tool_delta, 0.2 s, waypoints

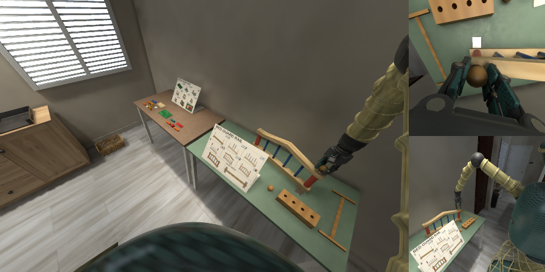R 661 645 430, 0 100 0, -23 0 97, 33. Base. Camera 883, 0 68 73, 100 0 0

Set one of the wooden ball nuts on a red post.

R499501504501501500490 B500500500
